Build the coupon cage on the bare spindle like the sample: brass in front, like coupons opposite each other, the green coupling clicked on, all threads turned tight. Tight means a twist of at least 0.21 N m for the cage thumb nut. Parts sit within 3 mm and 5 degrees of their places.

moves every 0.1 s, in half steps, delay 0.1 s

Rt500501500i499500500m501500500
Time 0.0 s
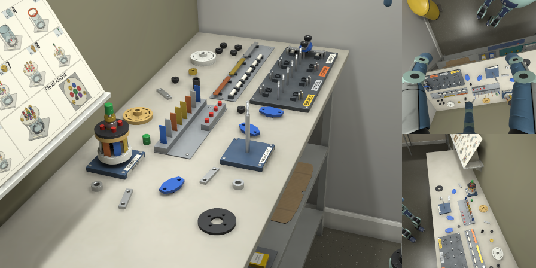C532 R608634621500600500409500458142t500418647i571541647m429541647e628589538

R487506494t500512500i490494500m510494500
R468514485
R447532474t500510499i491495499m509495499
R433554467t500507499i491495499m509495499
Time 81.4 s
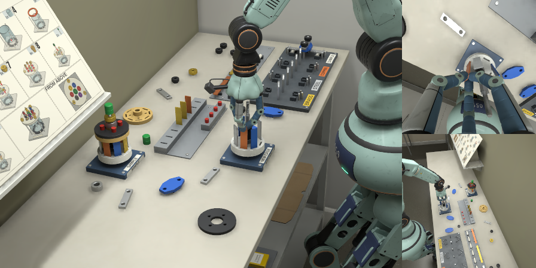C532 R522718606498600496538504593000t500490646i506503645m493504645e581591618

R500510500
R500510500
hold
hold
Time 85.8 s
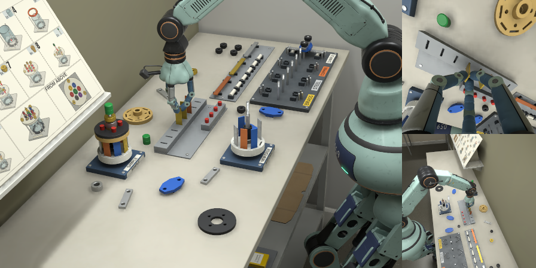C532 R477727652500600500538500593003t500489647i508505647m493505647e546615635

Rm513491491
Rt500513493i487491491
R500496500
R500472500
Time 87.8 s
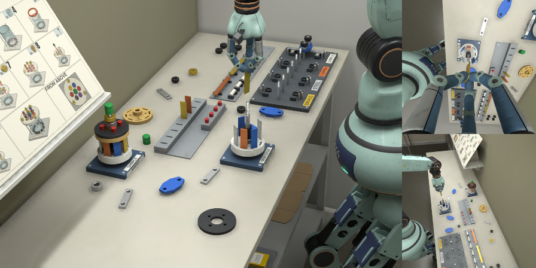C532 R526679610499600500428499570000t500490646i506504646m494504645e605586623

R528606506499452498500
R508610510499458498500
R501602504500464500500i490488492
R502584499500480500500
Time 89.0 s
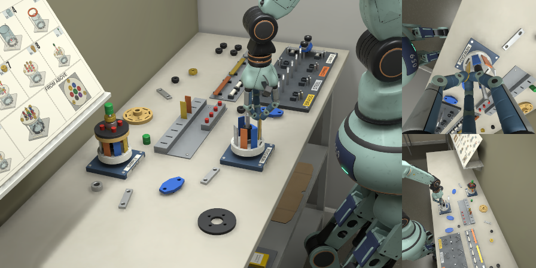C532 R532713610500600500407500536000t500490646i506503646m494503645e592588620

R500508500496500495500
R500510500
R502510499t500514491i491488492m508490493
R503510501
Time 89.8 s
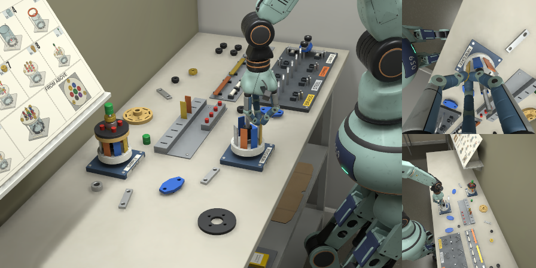C532 R532717610502600498407503536000t500489646i506503646m494503645e588589620

R500510500t500515492i492488492m507490494
R500510500
R498510501
R498510501
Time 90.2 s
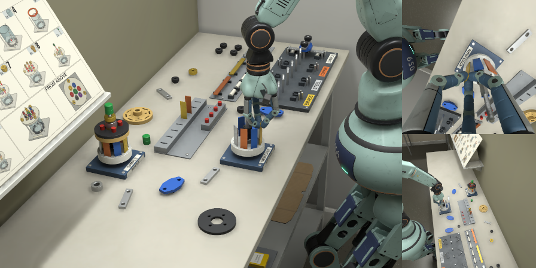C532 R532719610502600498407503536000t500489646i506503645m494503645e586590620

R500506500
hold
hold
hold
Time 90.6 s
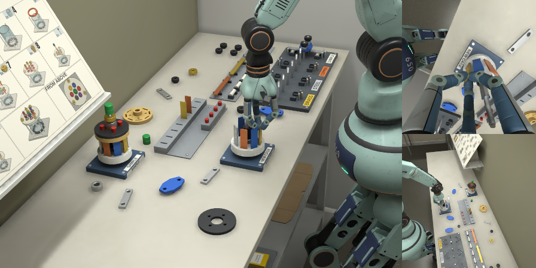C532 R532720610502600498407503536000t500489646i506503645m494503645e584590620

Rt500508496i496494497m503495497
R500502500t500501500i499500500m501500500
R498500501t500498500i502501500m498501500
R498494501t500497500i503501500m497501500
R500474500
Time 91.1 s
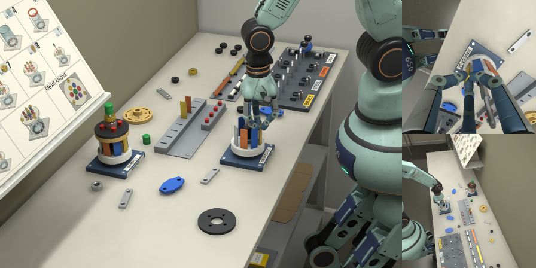C532 R532720610502600498407503536003t500488647i507504646m493504646e584590620

R500446500
R500416500t500501500i503502500m498501500
R501396502500496500500m498502500
R499398503500484500500t500500501m497502501
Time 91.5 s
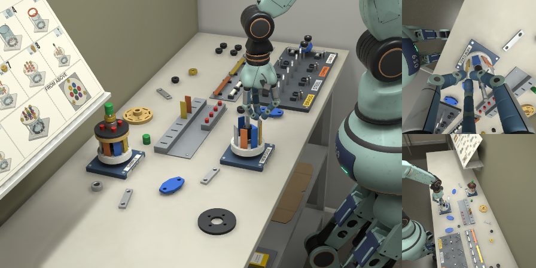C532 R532709611502600498407503536008t500486646i510505646m490505646e593587621

R492416507500468500500t500496500i505503501m495504501
R466456533500456500500
R440492561500448500500
R427520576501444502500
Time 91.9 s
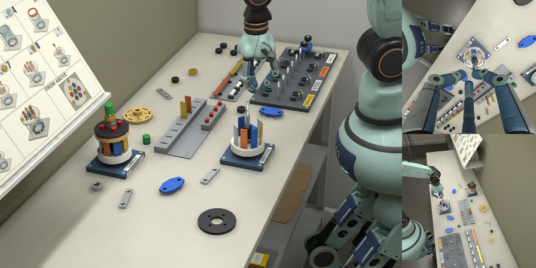C532 R529692614501600498401502515016t500483647i514508647m486508646e603586622

R425534582501442504500
R426542584501442504500i500501500
R426546584503440503500
R427546581503440503500
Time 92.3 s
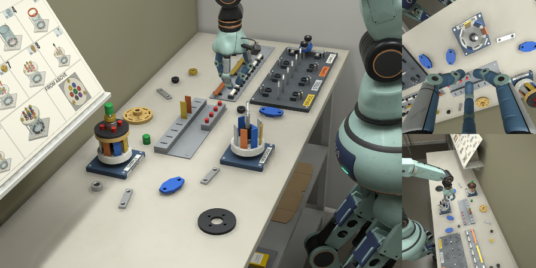C532 R513698631501600498404501473019t500482646i516509647m485509647e586590624

R427548581503440503500
R429550580501442504500
R431552581501442502500
R434550578501444502500
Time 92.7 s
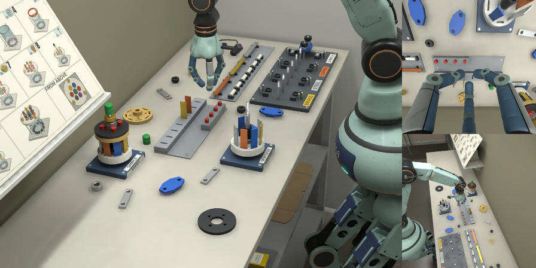C532 R498708649500600499425500434019t500482646i515509647m485509647e567598630

R441550573503446501500
R455542559503456503500
R470532542501468504500
R486518523501484502500
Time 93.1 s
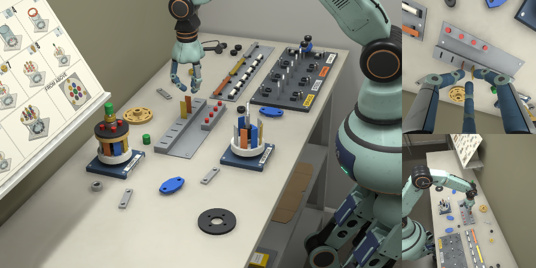C532 R485717664501600500456500410019t500482646i515509647m485509647e554609639

hold
hold
hold
hold
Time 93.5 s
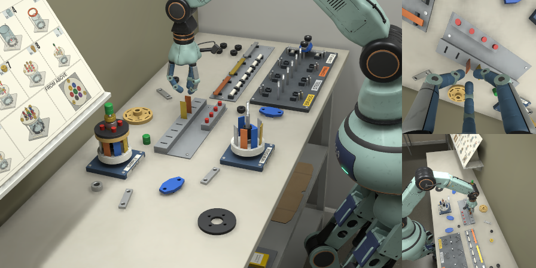C532 R484720667500600500462500407019t500482646i515509647m485509647e552611641

R500516500
R500530500
R499534498
R499528498t500505500i495497500m504497500
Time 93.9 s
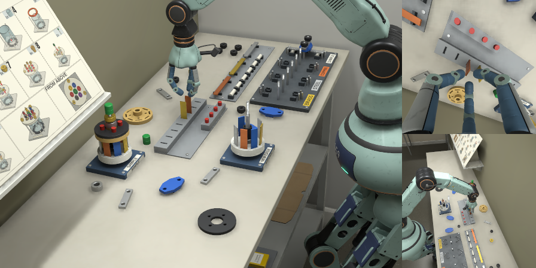C532 R483723667500600500462500407019t500482646i515509647m485509647e551612641

R500516500
R501506502t500505500i495497500m504497500
Rt500505500i495497500m505497500
R500502500t500505500i495497500m505498500
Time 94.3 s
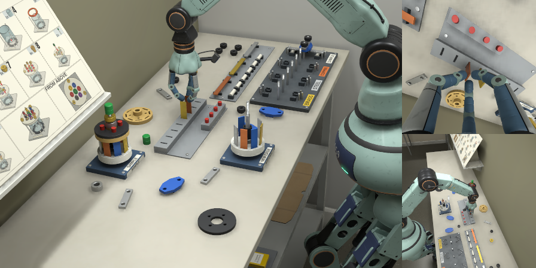C532 R483727667500600500462500407010t500487646i511507647m488507647e549614641

Rt500501500i495497500m505497500
Rt500503498i496497497m504497497
Rt500508495i491493493m509493493
Rt500513493i486491490m513491490
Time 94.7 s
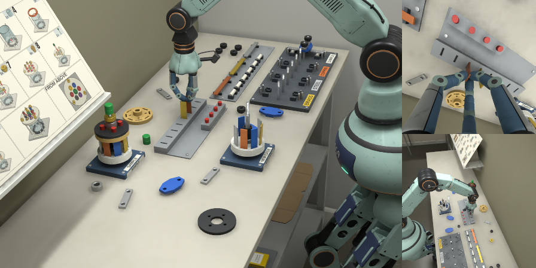C532 R483727667500600500462500407003t500489647i507505648m492505647e549614641

Rt500513493i486490490m513491491
Rt500513493m512491492
R500494500
R500476500i488490491
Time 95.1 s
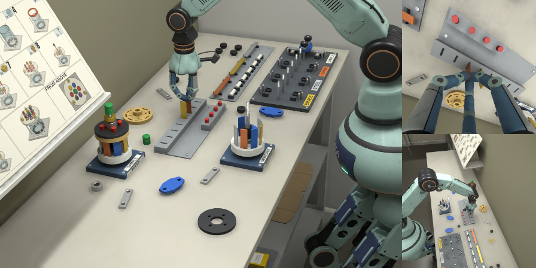C532 R483727667500600500462500407000t500490646i506504646m494504645e549614641

R503452497
R517430489
R534420478t500513493m511490492
R558430462500498500500
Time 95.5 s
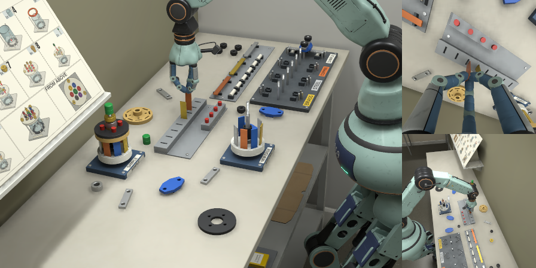C532 R485718666500600500462500407000t500490646i506504646m494504645e554609640

R577446445
R587462437499498498500
R591470431
R592480429499498498500
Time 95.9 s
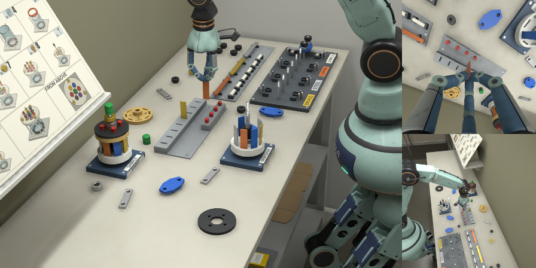C532 R500705655499600500463500407000t500490646i506504646m494504645e570597632

R589488426i489489491m510489492
R585496421499498498500
R579506417
R561524415
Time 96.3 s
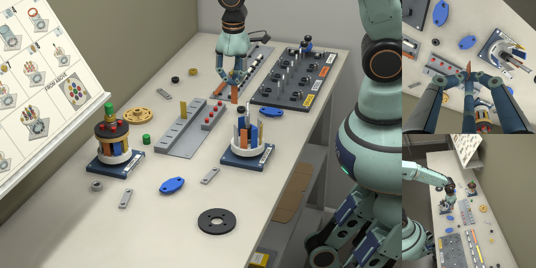C532 R520702639499600501464500407000t500490646i506504646m494504645e588589625

R539538420
R514542438
R495540461
R491524482
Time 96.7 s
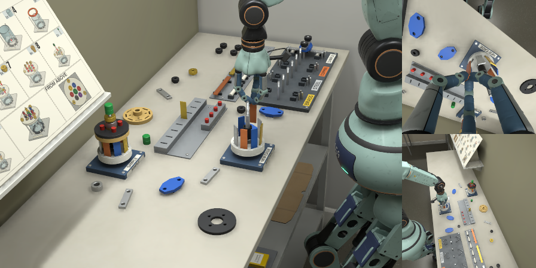C532 R529709623500600501465501406000t500490646i506504646m494504645e592588622

Rm509489493
hold
Rt500513493i486491490m514492491
hold
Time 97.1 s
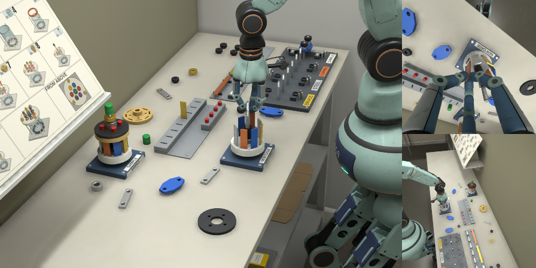C532 R528712621500600500465500407000t500490646i506504646m494504645e589589622

R500504500502498499500
R501508502
R499510503503498501500
R498510501503500501500
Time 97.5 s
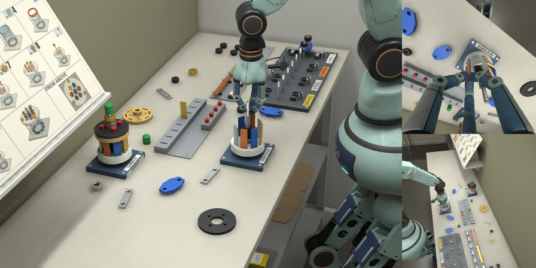C532 R528713621500600501465501406000t500490646i506504646m494504645e588589622

R500510500
R500510500
R500510500
R500510500
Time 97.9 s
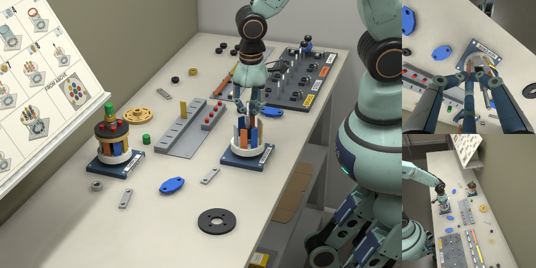C532 R527715621500600502465502406000t500490646i506504646m494504645e586589621

R500510500
R500510500
R500510500
R500510500
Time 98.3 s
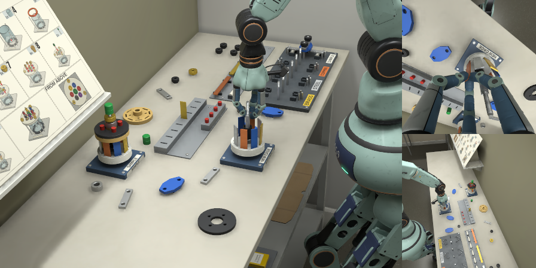C532 R527718621500600502465502406000t500490646i506504646m494504645e585590621

R500510500
R500510500
hold
hold
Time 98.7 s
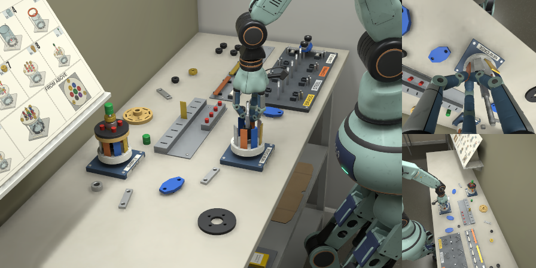C532 R527720621500600502465502406000t500490646i506504646m494504645e583591621

hold
hold
hold
hold
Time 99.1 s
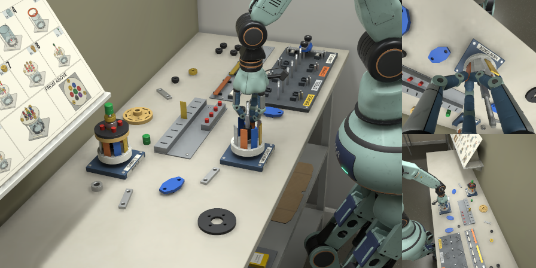C532 R527720621500600502465502406000t500490646i506504646m494504645e583591621

R499502498t500506497i493495495m507496496
Rt500501500i499500500m501500500
Rt500498500i502501500m498501500
R500496500t500496500i503501500m497502500
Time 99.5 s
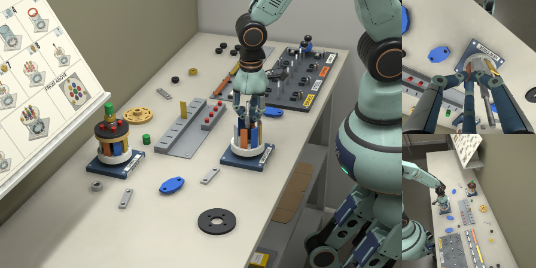C532 R527720621500600502465502406001t500490646i506505646m494505646e582591621

R500474500
R500446500t500501500i500499500m500499500
R500418500t500497500i506503500m495502500
R494404507t500496500m494502500
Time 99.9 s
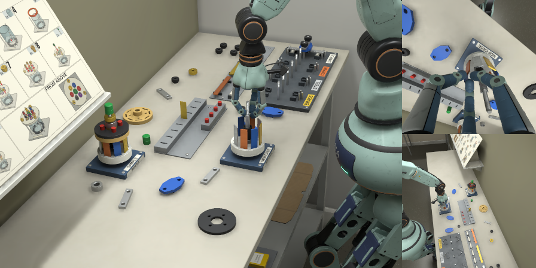C532 R527714621500600502465502406007t500486646i509506646m491506646e587589621

R474424532499502498500i506503501m494503501
R449456561
R429486580500502500500t500499500
R423510587498502501500
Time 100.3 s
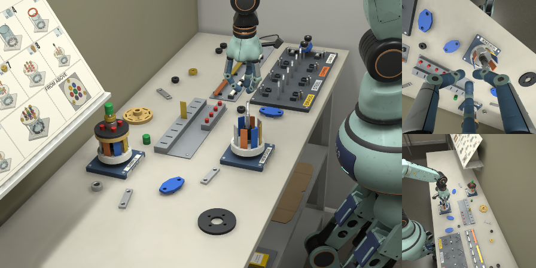C532 R522698627500600502465502406018t500483646i514509647m486509646e593587622

R420526586
R417536583500502500500
R415546577
R411552568501502502500
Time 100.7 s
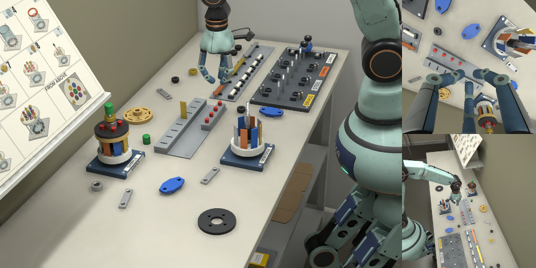C532 R505702646501600500463500407019t500482646i515509647m485509647e575594628

R411558553
R414560539
R436554519
R457544504
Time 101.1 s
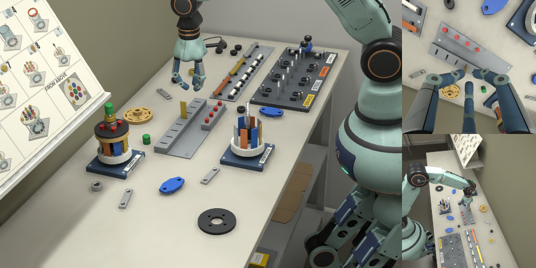C532 R486714658501600500463500407019t500482646i515509647m485509647e556606636

R478524498
hold
R499502498
hold
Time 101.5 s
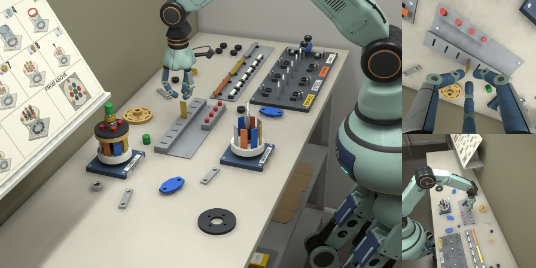C532 R480720659500600500463500407019t500482646i515509647m485509647e550611637

hold
hold
R500514500
R500530500
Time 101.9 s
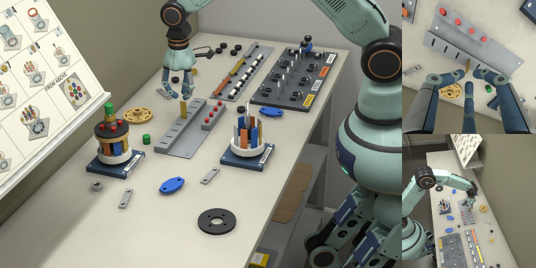C532 R480720659500600500463500407019t500482646i515509647m485509647e550611637

R500534500
R501528502t500505500i495497500m504497500
R501516502
R500508500t500505500i495497500m504497500
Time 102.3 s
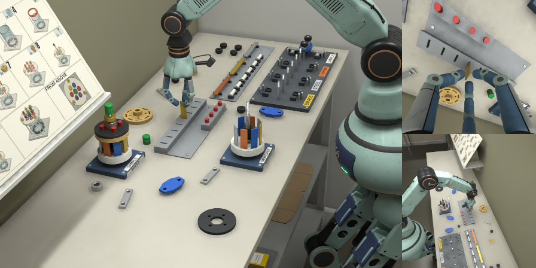C532 R480726659500600500463500407015t500485647i513508647m486508647e548614638

Rt500505500i495497499m505497500
Rt500505500i495497499m505498500
Rt500501500i495497500m505497500
Rt500503498i496497497m504497497
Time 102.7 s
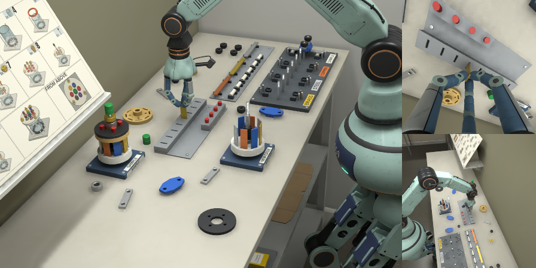C532 R480727659500600500463500407005t500489647i508505647m491506648e547614638

Rt500508495i491494493m509493493
Rt500514492i486491489m513491489
hold
hold
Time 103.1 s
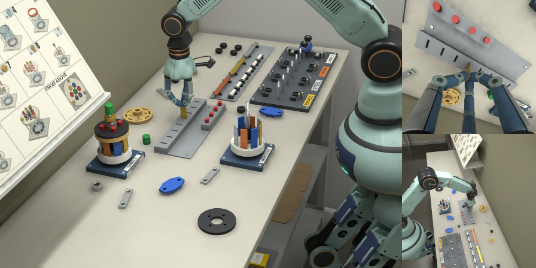C532 R480727659500600500463500407000t500490646i506504645m494504645e547614638

R500480500500498500500i488491491m512491492
R502456499500492500500
R507442491500476500500m511491492
R513438480500458500500
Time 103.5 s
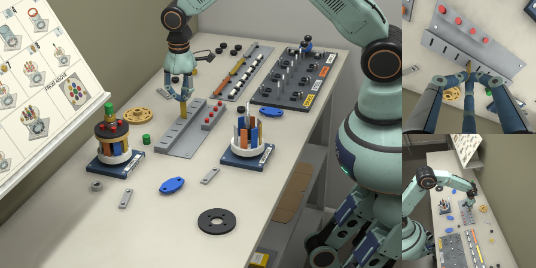C532 R480721659500600500467500406000t500490646i505504645m494504645e549612637

R529446458500442500500
R546454437499434498500t500512494i486491491m514492491
R554462425500430500500
R555472422500432500500
